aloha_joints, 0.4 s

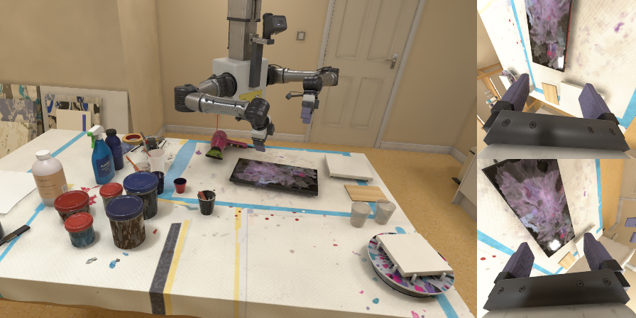R joints 107 68 -103 84 129 -92 -2, 501 -422 238, -13 53 -84, -28 79 55, 86. L joints 98 16 -88 100 86 -62 107, 506 -99 247, 23 -50 -84, -27 79 -54, 86. Torso joints 373. Base. Camera 1114 -1319 725, -56 68 -48, 75 66 5
[1.705, 0.279, -1.531, 1.748, 1.506, -1.081, 1.870, 0.91, 1.865, 1.191, -1.802, 1.469, 2.256, -1.600, -0.027, 0.91, 0.373, 0.000, 0.000, 0.000]

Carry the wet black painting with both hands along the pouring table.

[1.632, 0.215, -1.609, 1.832, 1.167, -0.946, 2.214, 0.87, 1.754, 1.085, -1.850, 1.218, 2.400, -1.643, -0.284, 0.87, 0.373, 0.000, 0.000, 0.000]
